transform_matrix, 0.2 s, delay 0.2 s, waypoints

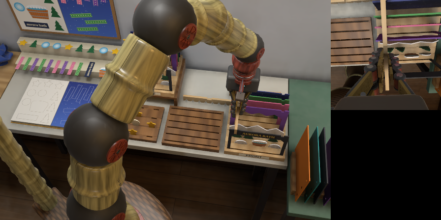R 584 23 159, 0 1 -100, 55 -84 -1, 7. Base. Camera -62 -368 1172, 39 45 -81, 70 -71 -6
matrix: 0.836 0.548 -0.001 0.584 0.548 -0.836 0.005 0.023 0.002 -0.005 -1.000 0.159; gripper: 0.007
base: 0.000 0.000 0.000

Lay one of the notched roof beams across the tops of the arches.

matrix: 0.842 0.540 0.002 0.584 0.540 -0.842 0.002 0.023 0.003 -0.001 -1.000 0.147; gripper: 0.000
base: 0.001 0.000 0.000
